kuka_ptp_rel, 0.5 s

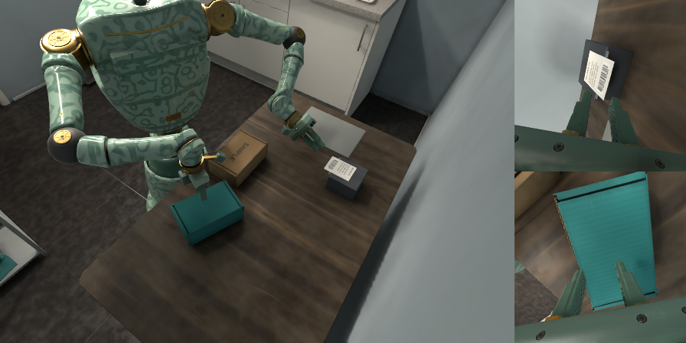R joints 83 20 -90 92 103 -100 13, 490 -47 128, 7 3 -100, 100 2 7, 41. L joints 41 70 -68 116 14 -77 33, 512 422 122, 80 36 -49, -44 -20 -87, 25. Torso joints 314. Base. Camera 1039 -198 945, -51 34 -79, 51 86 4

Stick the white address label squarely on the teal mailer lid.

R: PTP_REL {A1 1.14, A2 3.29, A3 4.02, A4 -5.55, A5 6.66, A6 -0.64, A7 -9.62}
R: GRIP(33.8)
L: PTP_REL {A1 -2.11, A2 -11.80, A3 -3.29, A4 -21.19, A5 -26.97, A6 1.74, A7 15.51}
L: GRIP(24.2)
